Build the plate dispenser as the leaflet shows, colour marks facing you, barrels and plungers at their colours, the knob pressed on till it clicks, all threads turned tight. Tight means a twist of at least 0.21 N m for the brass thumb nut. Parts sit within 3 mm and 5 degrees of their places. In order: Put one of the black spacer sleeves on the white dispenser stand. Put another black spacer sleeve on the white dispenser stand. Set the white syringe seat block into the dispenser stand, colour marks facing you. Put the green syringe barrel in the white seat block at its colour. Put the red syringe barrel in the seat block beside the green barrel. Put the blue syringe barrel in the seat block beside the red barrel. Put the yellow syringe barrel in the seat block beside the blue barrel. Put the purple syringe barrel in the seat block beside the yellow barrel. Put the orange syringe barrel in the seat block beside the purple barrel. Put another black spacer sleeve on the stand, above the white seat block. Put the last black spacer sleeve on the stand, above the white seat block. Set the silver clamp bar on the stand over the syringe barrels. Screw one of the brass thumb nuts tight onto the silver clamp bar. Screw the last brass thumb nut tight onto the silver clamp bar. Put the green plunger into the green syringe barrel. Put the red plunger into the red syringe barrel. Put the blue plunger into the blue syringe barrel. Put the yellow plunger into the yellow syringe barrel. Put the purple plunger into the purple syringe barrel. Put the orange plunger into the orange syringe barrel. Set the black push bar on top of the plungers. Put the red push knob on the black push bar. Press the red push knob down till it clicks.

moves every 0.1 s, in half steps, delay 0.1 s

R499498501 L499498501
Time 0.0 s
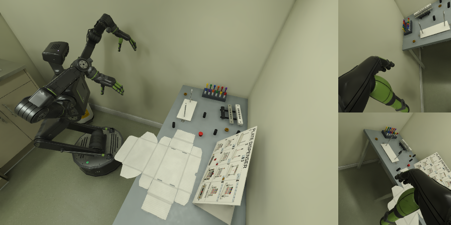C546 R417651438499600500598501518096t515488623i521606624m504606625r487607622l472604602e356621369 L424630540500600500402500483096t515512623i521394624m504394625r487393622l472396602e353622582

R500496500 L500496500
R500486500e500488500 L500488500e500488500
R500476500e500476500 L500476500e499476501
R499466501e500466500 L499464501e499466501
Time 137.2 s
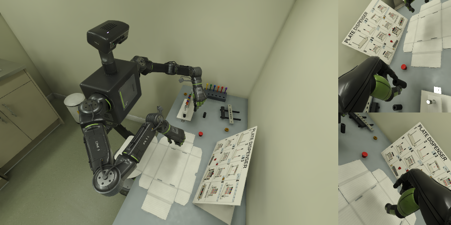C546 R513680369499600500600501502027t515517624i515576625m506543574r490540566l479539559e450639302 L545677443502600499469501595006t515469624i515439625m507456564r490458557l479460552e503656529

L443468545500496503500
L460486529500496503500r500499499l500499499
L478498515
hold
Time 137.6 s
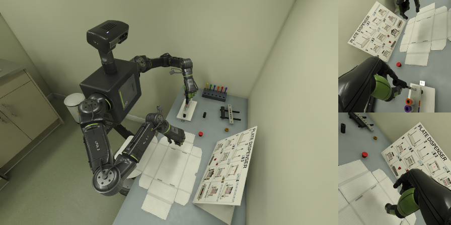C546 R513680370499600500600501502027t515517624i515576625m506543574r490540566l479539559e450639302 L534673451500600499466501594006t515469624i515439625m507455563r490457556l478459551e495649538

L497498500
hold
hold
L499500501
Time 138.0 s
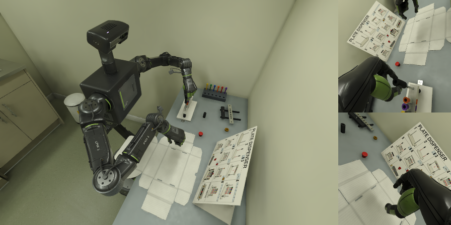C546 R513680370499600500600501502027t515517624i515576625m506543574r490540566l479539559e450639302 L534673451500600499466501594006t515469624i515439625m507455563r490457556l478458550e495649539

L501504501
L500506500
L499508499
L497510500
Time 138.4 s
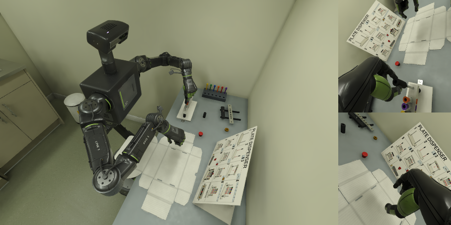C546 R513680370499600500600501502027t515517624i515576625m506543574r490540566l479539559e450639302 L534675452500600499466501594006t515469624i515439625m507455563r490457556l478458550e495649539

L497510500
hold
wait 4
L497498497
hold
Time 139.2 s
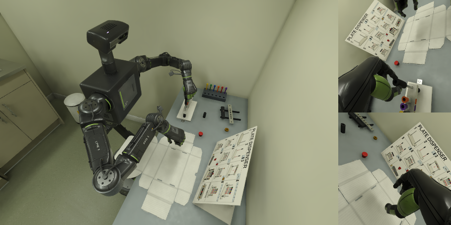C546 R513680370499600500600501502027t515517624i515576625m506543574r490540566l479539559e450639302 L534676452500600499466501594006t515469624i515439625m507455563r490457556l478458550e494649539

hold
hold
L499512499
L499528499499500501500
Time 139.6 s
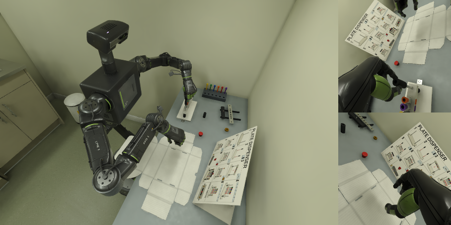C546 R513680369499600500600501502027t515517624i515576625m506543574r490540566l479539559e450639302 L534678451500600499466501594006t515469624i515439625m507455563r490457556l478458550e494650539

L500540500494500513500
L503546503490500526500
L503552503490500529500
L503552500493500523500
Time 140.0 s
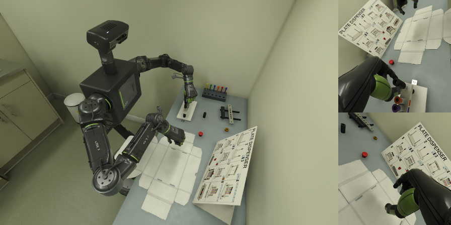C546 R513680370499600500600501502027t515517624i515576625m506543574r490540566l479539559e450639302 L534687452484599493466501594006t515469624i515439625m507455563r490457556l478458550e493654538

L500538500495500512500
L497520500
L496506499t502492498i501506498
Lt502493499i501505499m500500501r500500501l500500501
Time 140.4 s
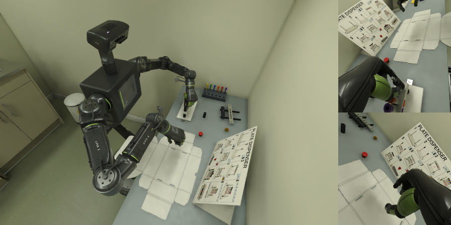C546 R513680370499600500600501502027t515517624i515576625m506543574r490540566l479539559e450639302 L534693452479597491466502594006t515469624i516440625m507455563r490457556l478458550e492656538

Lt502492498i501506498
Lt501491498i501507498
Lt501493498i501506498
Lt500498500i500502500
L497498497t500501500i500499500
Lt500503500i500496500
L497494500t500505500i500494500
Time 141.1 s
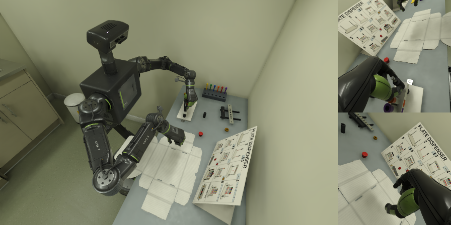C546 R513680370499600500600501502027t515517624i515576625m506543574r490540566l479539559e450639302 L534693451479597491466501594009t515471625i516439625m507455564r490457557l478458551e492656538

L501480501t500507500i499491500m500500502r500501502l500501501
L506464503t500505500m500503505r500503504l501503503
L509450502m500502508r500503504l500501503
L513448504501498499500i500499500m499501507r500501506l501501506
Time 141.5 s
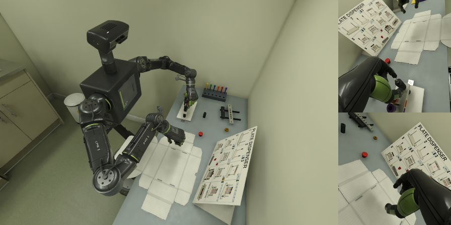C546 R513680370499600500600501502027t515517624i515576625m506543574r490540566l479539559e450639302 L535688452479597491466501594018t515477625i515430625m507457567r490459559l478460553e494655537

L524468503503494497500m499499505
L538496502503490494500
L558524501504484490500t500499500r500500502l500500502
L572544501506480487500r500500502
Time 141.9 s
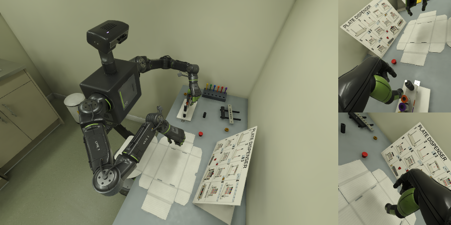C546 R513680370499600500600501502027t515517624i515576625m506543574r490540566l479539559e450639302 L545685453484598492459501591019t515477624i515429625m506457573r490459565l479461559e497656535

L578556500508476485500
L581560497508474485500m500500501
L576558499508476485500
L568552499509480487500
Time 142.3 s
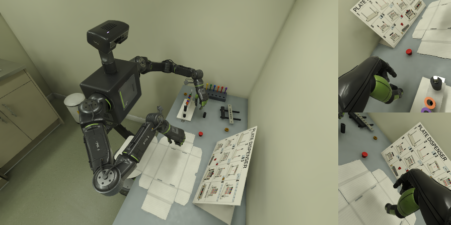C546 R513680370499600500600501502027t515517624i515576625m506543574r490540566l479539559e450639302 L563698453494600496443500582018t515476624i515429625m506457574r490460566l478461559e500662528

L552540499508484488500
L534526498505488491500
L516510501
L503500500
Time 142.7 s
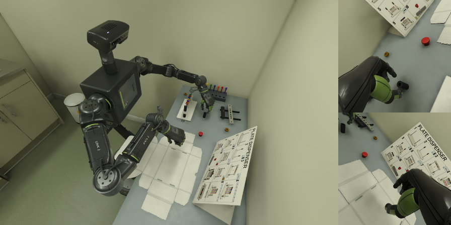C546 R513680369499600500600501502027t515517624i515576625m506543574r490540566l479539559e450639302 L572705453500600499436500577018t515476624i515429625m506457574r490460566l478461559e502665523

hold
hold
L497508500
L497518500
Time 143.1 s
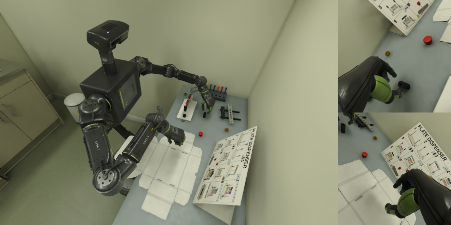C546 R513680369499600500600501502027t515517624i515576625m506543574r490540566l479539559e450639302 L572706453500600500436500577018t515476624i515429625m506457574r490460566l478461559e502666523

L496526499
L499528499t500495500i500504500
L499520499
L497510500t500495500i500505500
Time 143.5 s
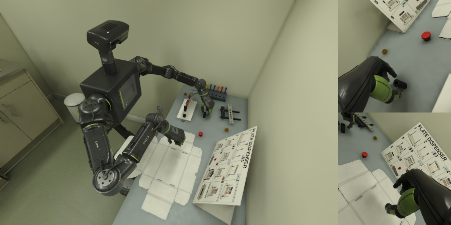C546 R513680369499600500600501502027t515517624i515576625m506543574r490540566l479539559e450639302 L572711453500600499436500577014t515473624i515432625m506457574r490460566l478461559e501668523

Lt500495500i500505500
Li500505500
Lt500496500i500505500
Lt499496500i500505500
